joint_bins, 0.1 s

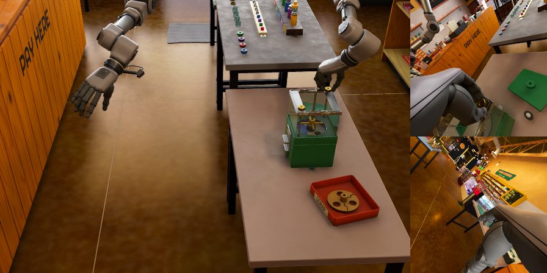R joints 25 6 67 156 37 -161, 685 -275 285, 31 -29 -90, 92 -15 37, 96, tips 15 -12 123, 26 105 124, 5 106 125, -16 106 122, -40 102 103. L joints 1 42 85 77 -101 -108, 329 450 256, -1 0 -100, 30 95 0, 19, tips 15 -29 124, 22 -64 125, 5 -62 125, -12 -43 56, -28 -40 50. Torso joints 672. Base. Camera 1971 382 1179, -79 -18 -58, -22 98 -1

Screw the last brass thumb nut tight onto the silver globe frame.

128 128 128 128 128 128 255 128 128 128 128 128 128 128 128 128 128 128 128 128 128 128 128 128 128 128 128 128 69 128 131 128 128 124 128 128 123 128 128 129 129 128 128 128 128 128 128 128
